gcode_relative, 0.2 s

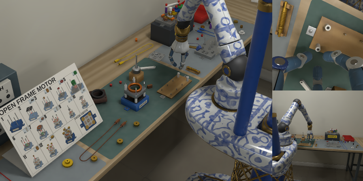R 443 -199 86, 1 0 -100, 13 99 0, 23, tips 0 -20 147, 17 10 147, -17 9 146. Base. Camera -449 1295 1257, 49 -62 -61, -79 -62 0

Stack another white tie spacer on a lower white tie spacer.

G91 G1 X0.0 Y-0.1 Z-7.8 A-0.1 B0.2 C-0.2 S23.0
